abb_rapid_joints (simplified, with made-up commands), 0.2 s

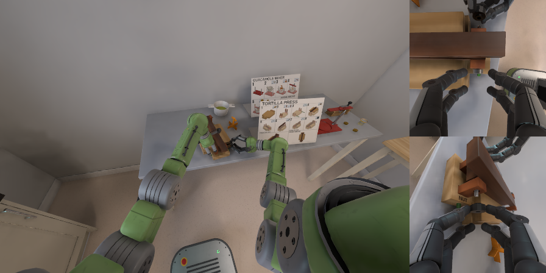R joints 37 4 50 32 95 -101 -38, 610 -317 67, 60 66 -45, 55 6 83, 23, tips 18 -19 147, 18 20 147, -18 14 145, -18 -13 145. L joints -31 26 55 16 43 -100 67, 585 -161 96, 10 -30 -95, -99 -11 -7, 36, tips 18 26 147, 18 -26 146, -18 -26 147, -18 26 146. Torso joints 738. Base. Camera 112 -20 734, 66 -15 -74, -22 -98 0
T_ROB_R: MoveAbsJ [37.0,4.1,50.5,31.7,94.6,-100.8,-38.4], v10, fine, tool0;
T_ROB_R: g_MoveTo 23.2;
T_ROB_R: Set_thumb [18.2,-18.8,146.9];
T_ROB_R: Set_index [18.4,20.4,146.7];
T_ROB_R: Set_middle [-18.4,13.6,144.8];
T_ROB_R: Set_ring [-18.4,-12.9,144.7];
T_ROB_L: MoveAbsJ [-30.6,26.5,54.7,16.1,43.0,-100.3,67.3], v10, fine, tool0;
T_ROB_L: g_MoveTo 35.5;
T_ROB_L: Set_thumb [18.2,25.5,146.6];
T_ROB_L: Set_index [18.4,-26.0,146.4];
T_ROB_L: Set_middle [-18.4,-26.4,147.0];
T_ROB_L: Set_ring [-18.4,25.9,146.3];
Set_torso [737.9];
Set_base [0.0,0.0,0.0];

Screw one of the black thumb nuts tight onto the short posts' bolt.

T_ROB_R: g_MoveTo 8.2;
T_ROB_R: Set_thumb [18.2,-14.3,145.9];
T_ROB_R: Set_index [17.4,13.5,144.8];
T_ROB_R: Set_middle [-18.4,13.1,145.0];
T_ROB_R: Set_ring [-18.4,-12.4,144.9];
T_ROB_L: MoveAbsJ [-30.3,26.4,53.4,16.3,42.4,-98.9,66.2], v50, fine, tool0;
T_ROB_L: g_MoveTo 29.1;
T_ROB_L: Set_thumb [18.2,21.5,145.6];
T_ROB_L: Set_index [18.4,-20.0,145.4];
T_ROB_L: Set_middle [-18.4,-19.4,145.0];
T_ROB_L: Set_ring [-18.4,20.9,145.3];
